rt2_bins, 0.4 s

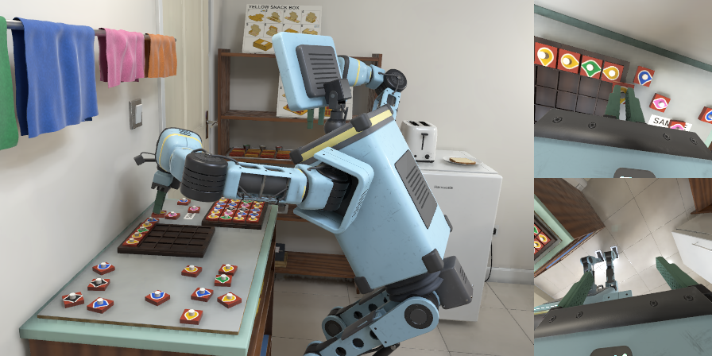R 311 -300 1133, 0 0 -100, 0 -100 0, 110. L 567 327 936, 24 11 -96, 40 -92 0, 11. Base. Camera -266 1342 1392, 41 -87 -27, -90 -43 3

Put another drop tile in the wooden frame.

0 128 128 128 128 128 128 0 114 142 117 127 128 115 254 128 128 128
